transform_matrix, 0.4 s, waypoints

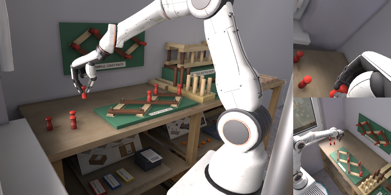R 746 35 134, 14 -6 -99, 89 45 10, 3, tips 22 53 176, 34 76 177, 8 77 178, -14 60 80, -31 60 73. Base. Camera -71 601 444, 59 -74 -34, -77 -63 3
matrix: -0.437 0.888 0.142 0.746 0.891 0.449 -0.065 0.035 -0.121 0.099 -0.988 0.134; gripper: 0.003; thumb: 0.022 0.053 0.176; index: 0.034 0.076 0.177; middle: 0.008 0.077 0.178; ring: -0.014 0.060 0.080; little: -0.031 0.060 0.073
base: 0.000 0.000 0.000

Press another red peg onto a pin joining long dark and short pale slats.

matrix: -0.290 0.949 0.124 0.698 0.947 0.304 -0.107 -0.121 -0.139 0.086 -0.987 0.122; gripper: 0.000; thumb: 0.023 0.071 0.169; index: 0.031 0.067 0.174; middle: 0.008 0.068 0.172; ring: -0.014 0.060 0.079
